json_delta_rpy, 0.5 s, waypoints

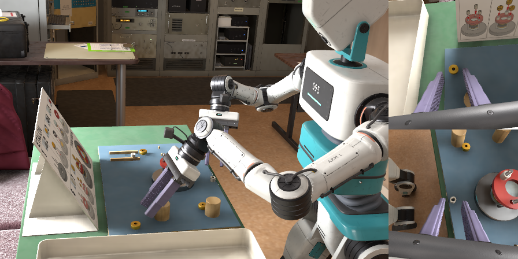R 378 -165 68, 12 51 -85, 97 -23 0, 36. L 605 109 73, 58 11 -80, 18 -98 0, 43. Base. Camera 689 1236 766, -16 -91 -38, -99 14 7

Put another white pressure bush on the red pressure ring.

{"right": {"position": {"x": 0.6, "y": 1.9, "z": -3.2}, "rotation": {"roll": 0.1, "pitch": 0.1, "yaw": -0.1}}, "left": {"position": {"x": 3.7, "y": 0.1, "z": -6.6}, "rotation": {"roll": 0.1, "pitch": -0.2, "yaw": -0.2}}, "base": {"forward": -0.2, "left": -0.1, "turn_left": 0.0}}
